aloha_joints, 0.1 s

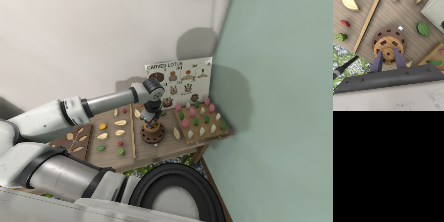R joints -89 105 85 136 84 87 62, 563 143 917, 5 15 -99, 95 -32 0, 31. Torso joints 599. Base. Camera 247 12 1387, 64 10 -76, 16 -99 0
[-1.560, 1.832, 1.485, 2.376, 1.469, 1.511, 1.077, 0.28, 0.599, 0.000, 0.000, 0.000]

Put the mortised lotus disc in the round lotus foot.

[-1.557, 1.825, 1.505, 2.379, 1.488, 1.503, 1.071, 0.20, 0.599, 0.000, 0.000, 0.000]
